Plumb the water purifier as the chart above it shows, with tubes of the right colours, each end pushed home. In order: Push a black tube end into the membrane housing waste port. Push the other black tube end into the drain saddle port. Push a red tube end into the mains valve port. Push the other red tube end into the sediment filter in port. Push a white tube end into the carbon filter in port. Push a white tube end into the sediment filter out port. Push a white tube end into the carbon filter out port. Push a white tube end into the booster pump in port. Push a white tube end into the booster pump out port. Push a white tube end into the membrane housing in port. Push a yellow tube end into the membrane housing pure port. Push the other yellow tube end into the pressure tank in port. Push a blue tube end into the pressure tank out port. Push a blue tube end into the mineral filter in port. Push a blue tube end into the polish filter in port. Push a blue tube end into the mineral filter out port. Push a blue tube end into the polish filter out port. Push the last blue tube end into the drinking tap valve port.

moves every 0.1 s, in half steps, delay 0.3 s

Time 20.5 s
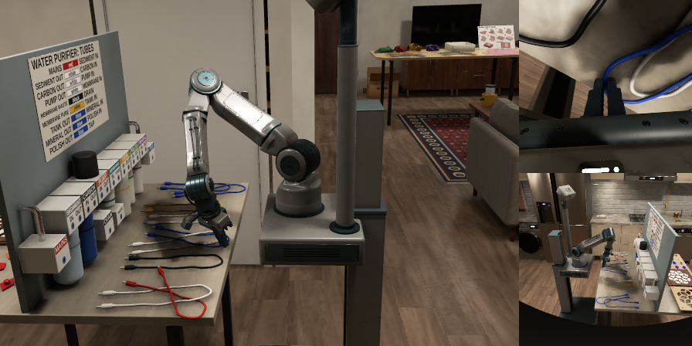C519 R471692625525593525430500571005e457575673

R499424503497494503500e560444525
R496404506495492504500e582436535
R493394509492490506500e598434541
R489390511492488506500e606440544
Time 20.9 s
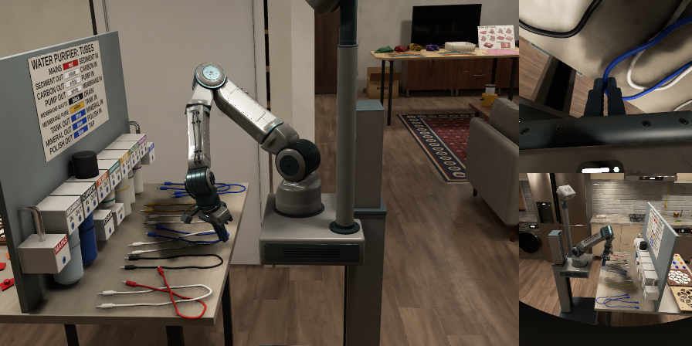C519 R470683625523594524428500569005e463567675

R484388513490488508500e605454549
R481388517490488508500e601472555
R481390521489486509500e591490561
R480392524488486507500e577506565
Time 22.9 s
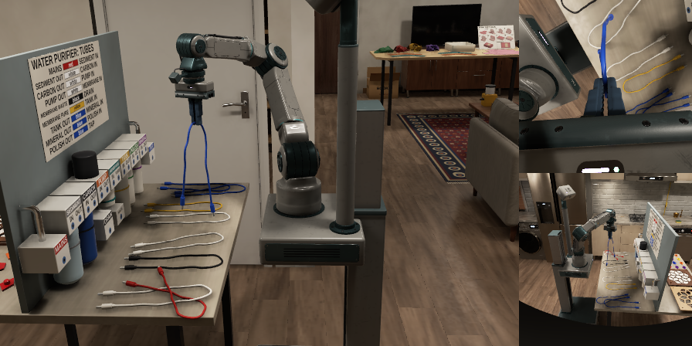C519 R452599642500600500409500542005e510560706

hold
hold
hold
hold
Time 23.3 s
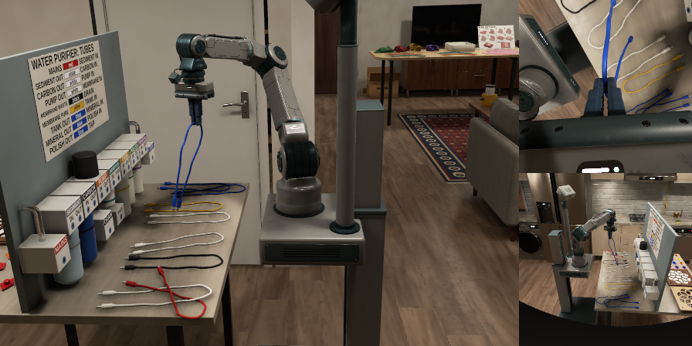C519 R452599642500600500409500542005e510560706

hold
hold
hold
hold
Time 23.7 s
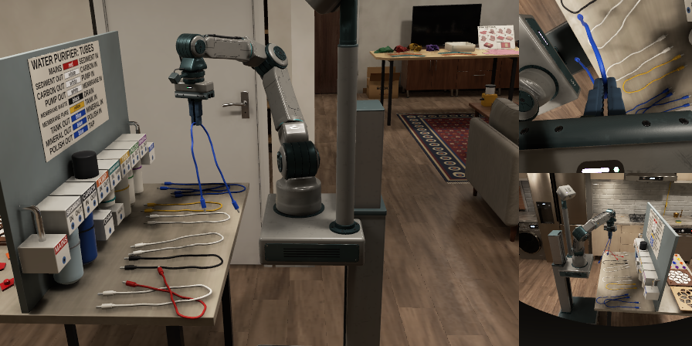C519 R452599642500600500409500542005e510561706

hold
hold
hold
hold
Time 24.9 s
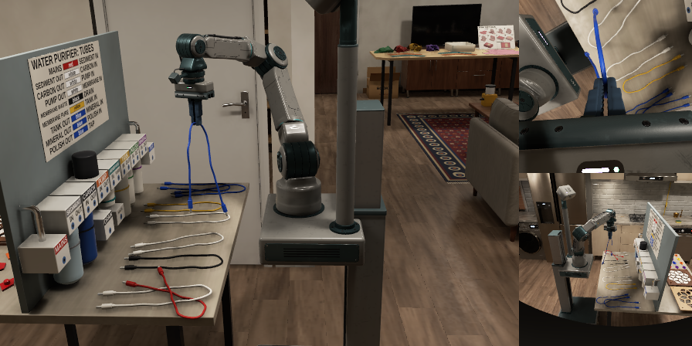C519 R452599642500600500409500542005e510561706

hold
hold
hold
hold
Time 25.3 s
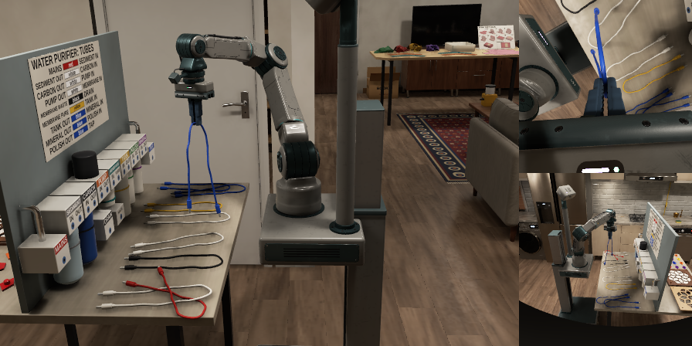C519 R452599642500600500409500542005e510561706

hold
hold
hold
hold
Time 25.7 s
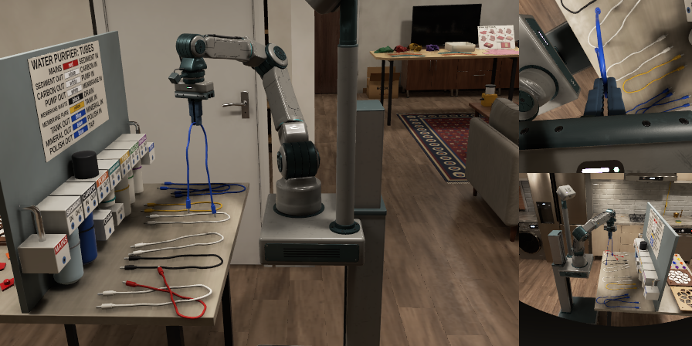C519 R452599642500600500409500542005e510561706

hold
hold
hold
hold
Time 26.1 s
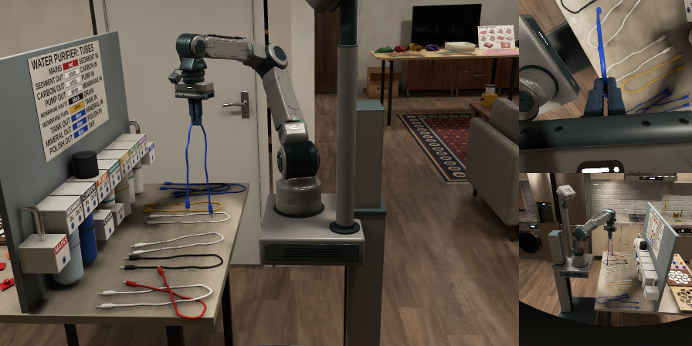C519 R452599642500600500409500542005e510561706

hold
hold
hold
hold
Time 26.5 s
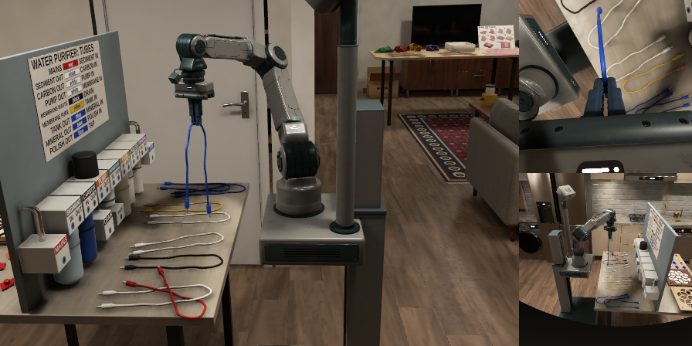C519 R452599642500600500409500542005e510561706

hold
hold
hold
hold
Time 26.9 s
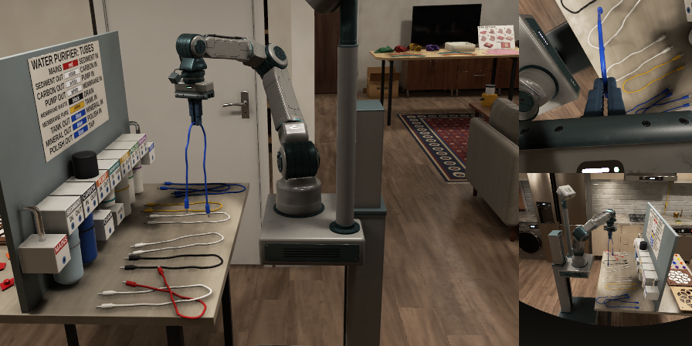C519 R452599642500600500409500542005e510561706

hold
hold
hold
hold
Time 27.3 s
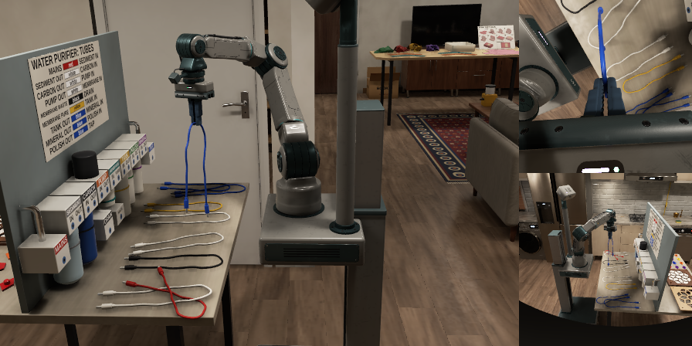C519 R452599642500600500409500542005e510561706

hold
hold
R493500520502500499500
R485500541502498499500e519496503
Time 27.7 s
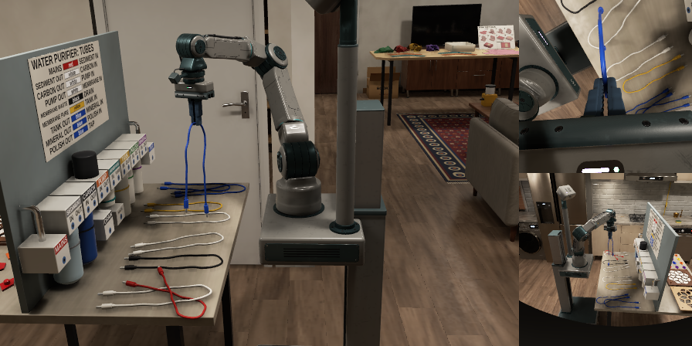C519 R452599642500600500409500542005e510561706

R476500567504496498500e532492499
R472500583506496498500e540484492
R466500595507494497500e538480486
R464500600508494499500e527482487
R464500600510492498500e517484484
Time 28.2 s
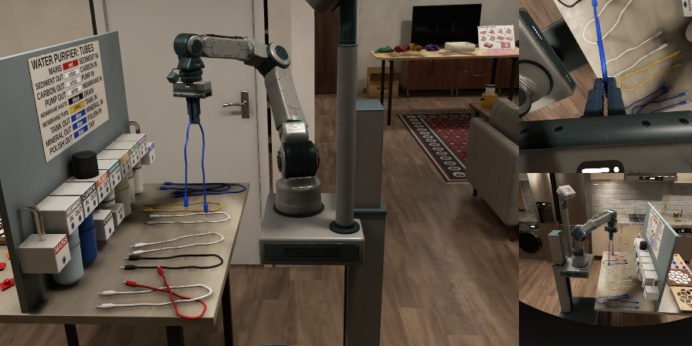C519 R449599650501600501409500541005e513560706

R466500599510492498500e507488486
R464500600512492497500e497494493
R465500602512492497500e491492489
R465500602512492497500e484496494
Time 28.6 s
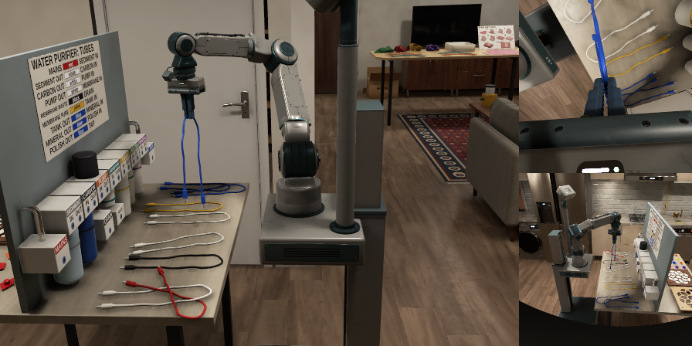C519 R442599672503600507407500536005e519556703

R463500598512492497500e481494491
R461502597510492498500e475498491
R459502598510492498500
R454504597510492498500
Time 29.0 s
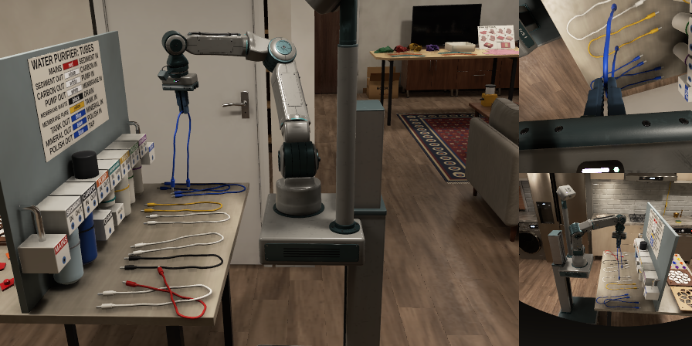C519 R435599692505599514405500531005e516556702

R451508595510492498500
R444512589508494499500e443520504
R436516581508494499500e435524501
R431522573e426536505
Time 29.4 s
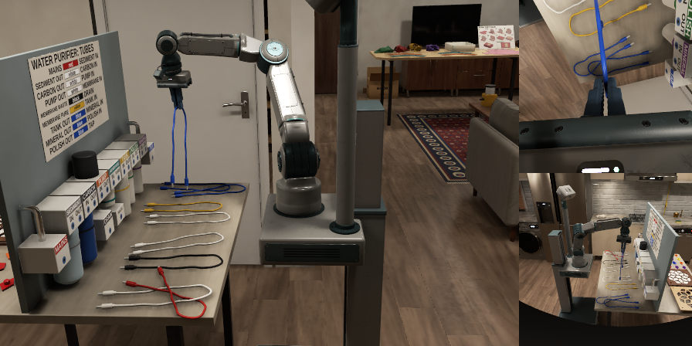C519 R426600712506598520403500526005e508559703

R428536565504498500500e426548510
R439558552e442550516
R459576532e467542520
R498584512e512524528
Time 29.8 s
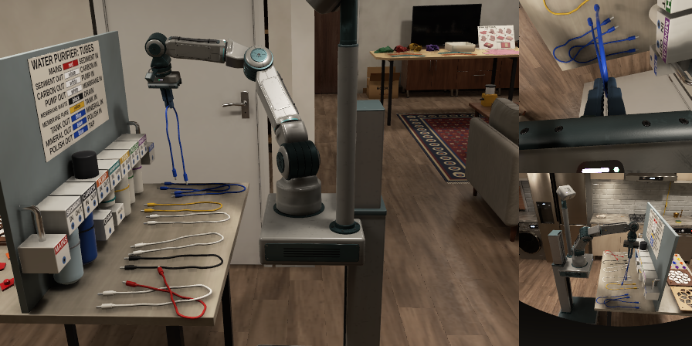C519 R414604728506597524403501523005e494566704

R534578499e552504530
R570560490e581486527
R588540487e594474517
R595534484500500500500e600472510
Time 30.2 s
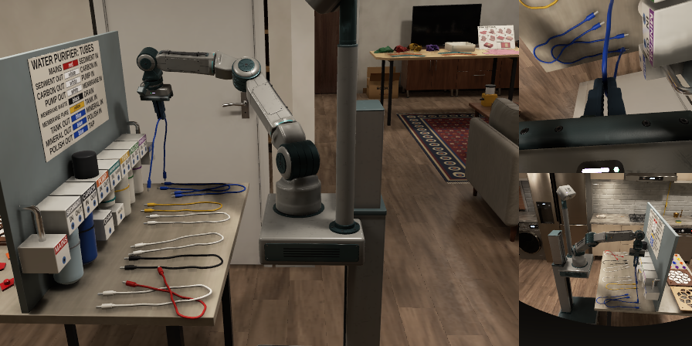C519 R408617734506596526403500523005e491571708

R597534483e595474503
R593542485e590480501
R588548487e582488500
R582558489e574494501
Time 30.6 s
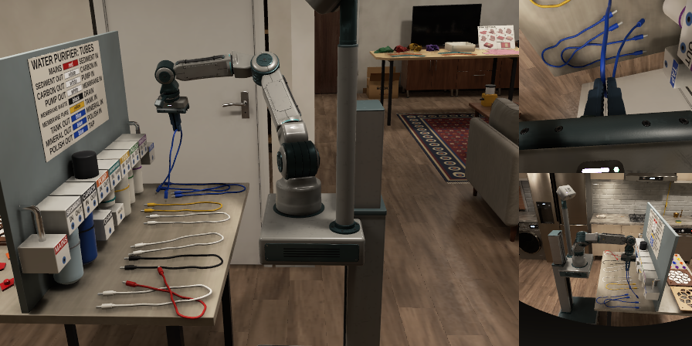C519 R426628731505596526403499522005e513566712

R578566489e566498502
R573572489500500500500e556504505
R567578489e548510506
R561584490e539514510
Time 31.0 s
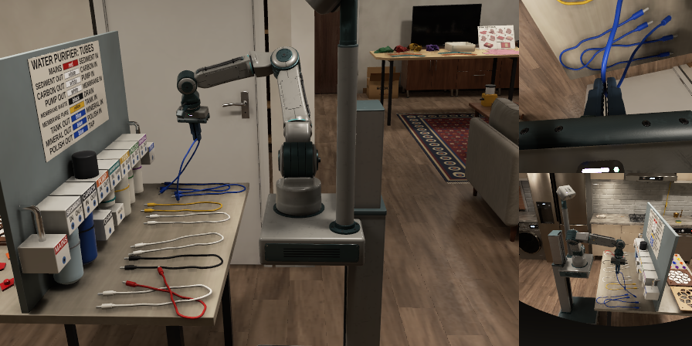C519 R444639729506597525403500523005e528564712

R554586490e527518513
R546590491e519524518
R542594491e509530522
R534598492e499536529
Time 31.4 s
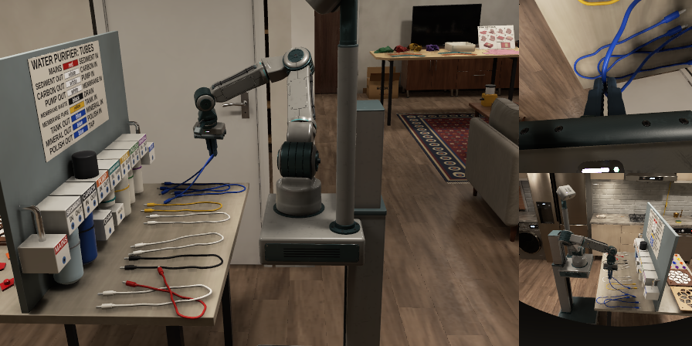C519 R457655726505597525403499523005e537566714

R528598495e492542532
R520592496502500499500e486546534
R514582496e485546532
R509566496
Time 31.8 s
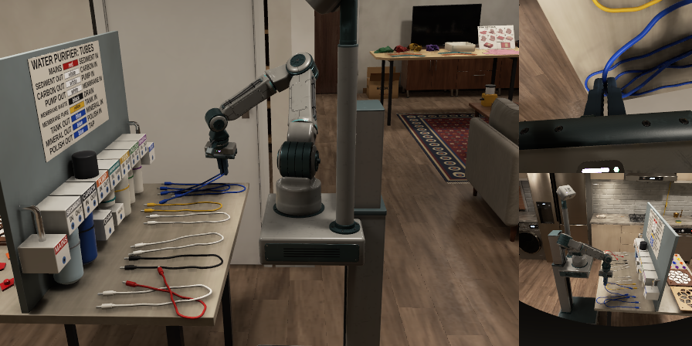C519 R465671725506597525403500523005e538571717

R508548499
R504524498
R502508499
hold
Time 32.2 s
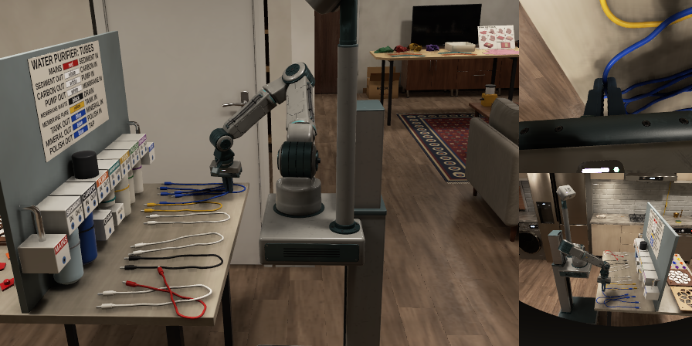C519 R469689724506596526403500522005e534581724

hold
hold
hold
hold
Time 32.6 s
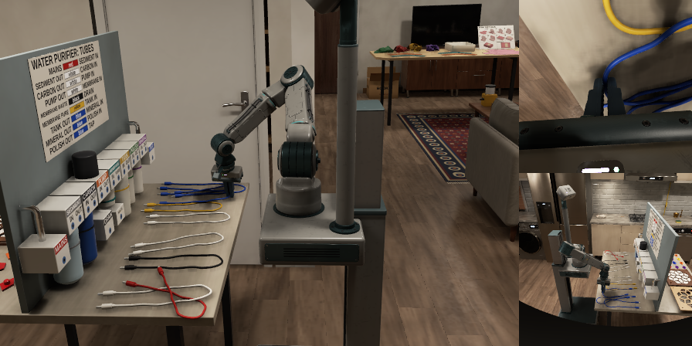C519 R469691723506596526403500522005e534582725

hold
hold
hold
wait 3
R500500500500500500519
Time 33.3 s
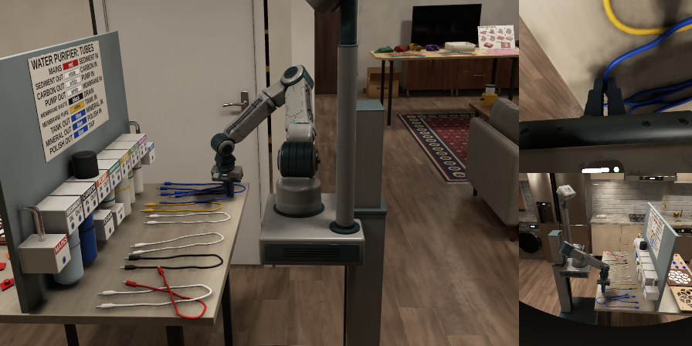C519 R469691723506596526403500523005e534582725

hold
hold
hold
R498490496
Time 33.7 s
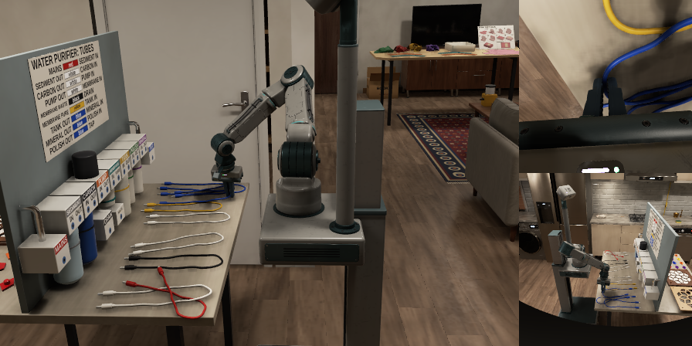C519 R469691723506596526403500523024e534582725

R495466487
R486448467498504501500e499468481
R471448436494510502500e480472484
R455462415488518503500e459484491
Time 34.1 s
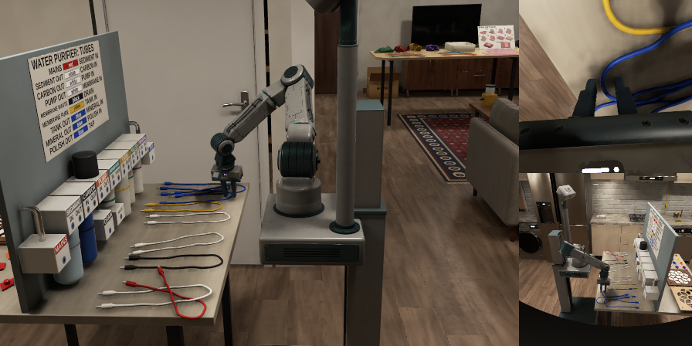C519 R469690723506597526403500523024e534582724

R444478402486524504500e438494496
R441488397485528506500e433504500
R442494394483530507500e433508500
R443494396482532508500e436510499
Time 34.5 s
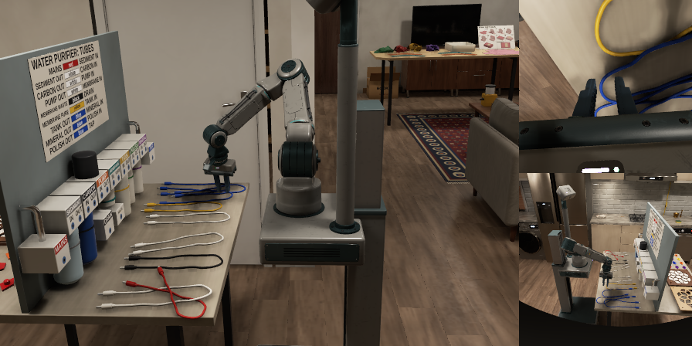C519 R461680708506598519406500533024e527576721

R445496401482532510500e440510497
R447494405483534511500e446508495
R449494409484534513500e446506490
R449496411484534513500e450504489
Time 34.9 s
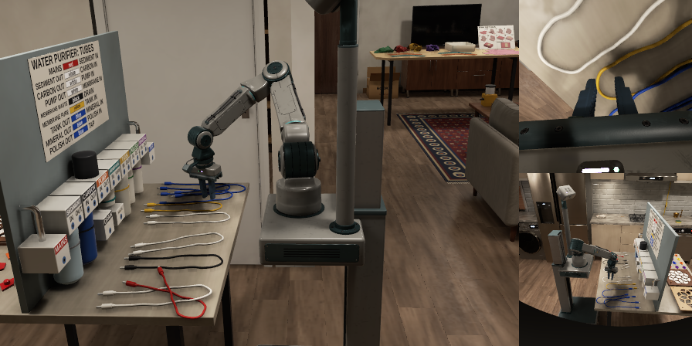C519 R449679687504600507415500553024e514577720

R450496413484534513500e448502485
R450498413485534515500e448500481
R452498412487534516500e446494475
R452500412489532515500e444490469
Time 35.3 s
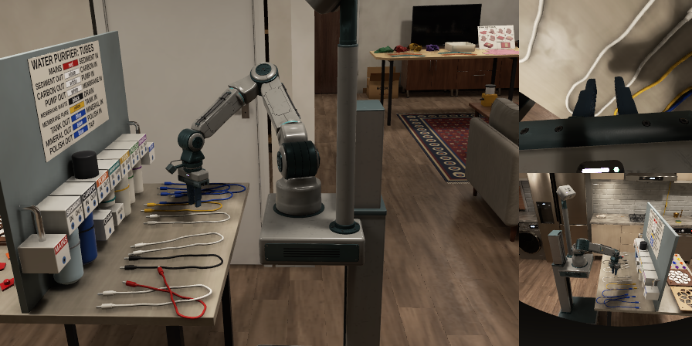C519 R440678671497600498428500570024e506578719

R452500412489534515500e438488461
R451502410490534517500e435486454
R450502406491534519500e431486444
R449502404491534519500e428488437
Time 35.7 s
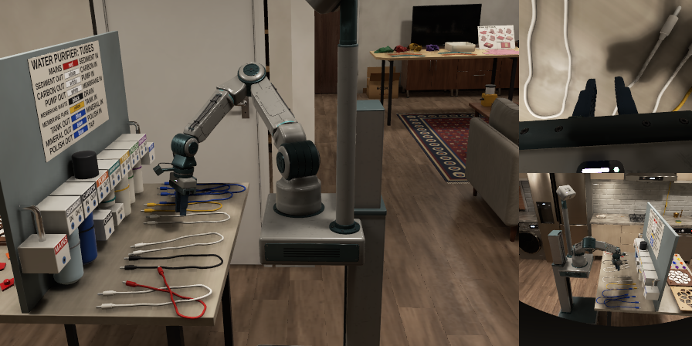C519 R431678654486599492447500585024e494577714

R447502401491534519500e421496431
R446502399493532518500e417504427
R446502397494530518500e416514420
R446502399495528515500e420522419
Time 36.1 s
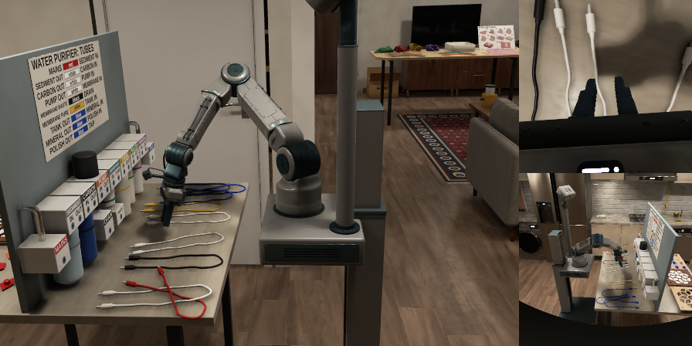C519 R419679633470595491471500596024e476574699

R450502406497524514500e428526422
R457502418498518512500e440524430
R466502434499512507500e454522443
R476500454500508504500
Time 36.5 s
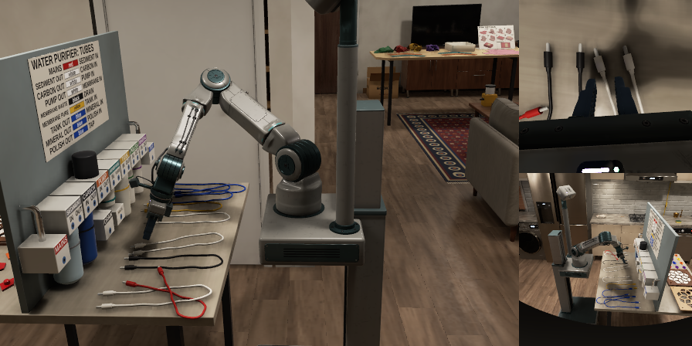C519 R410680615461592495488500599024e463576687

R488500477
hold
hold
hold
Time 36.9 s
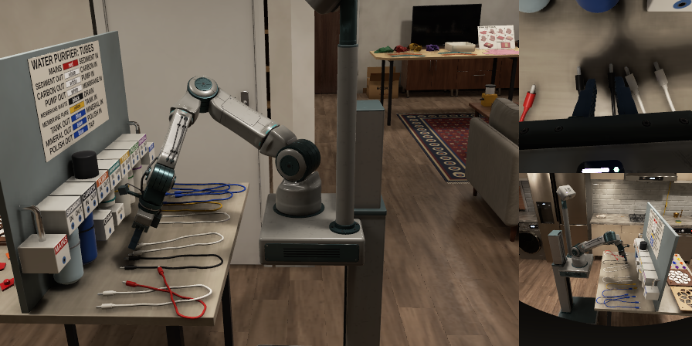C519 R403680603456590498496500600024e453581675

hold
R496520510
R493538520
R493548520
R498540510
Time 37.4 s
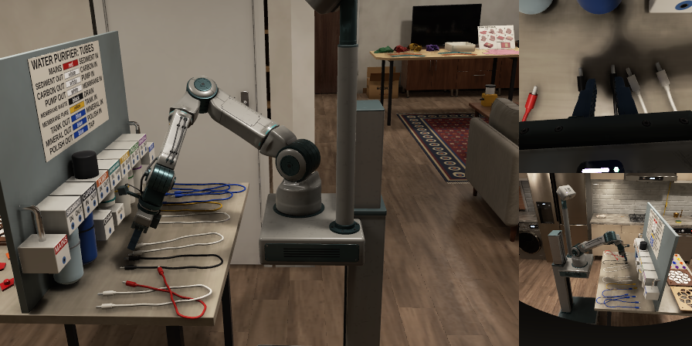C519 R403680603456590498496500600024e453581675

R499524503
hold
hold
hold
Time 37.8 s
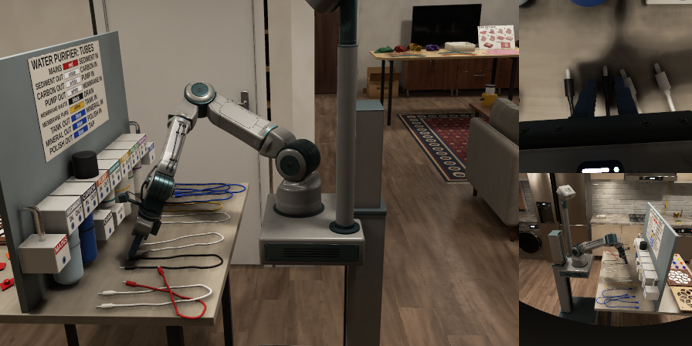C519 R402688606456590498496500600024e451586676

R502502499
R500508500
R501512502
R500512500
R502512499
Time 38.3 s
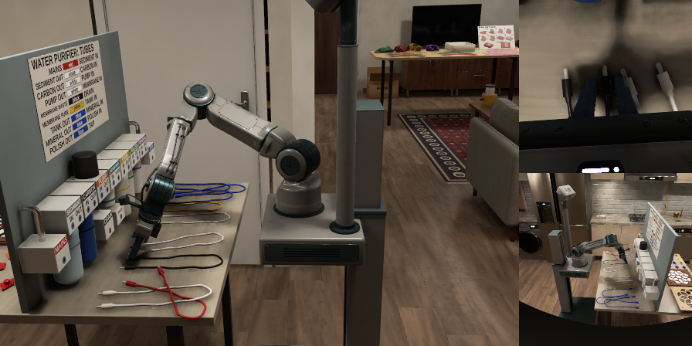C519 R402689606456590498496500600024e450587675

R500512500499500498500
hold
hold
hold
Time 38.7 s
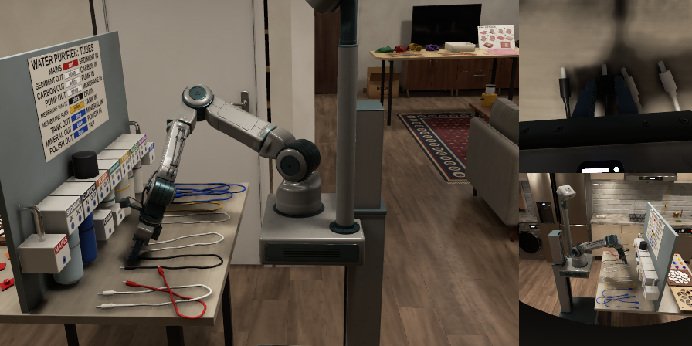C519 R402692606456590498496500600024e449588675

R500502500500500500476
hold
hold
hold
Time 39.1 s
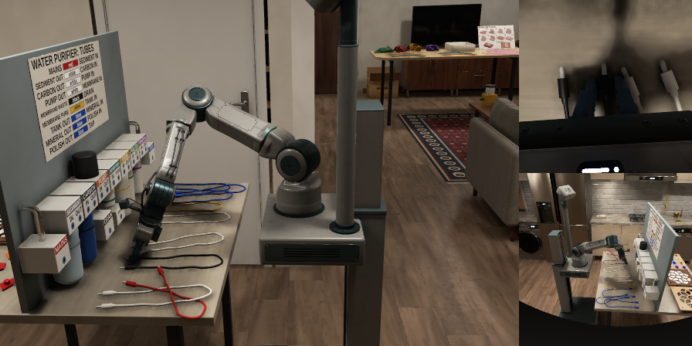C519 R402692606457590498496500600016e449588675

R502496499
R505478502e510488509
R507456512
R506448541499504498500
R503454568499506498500
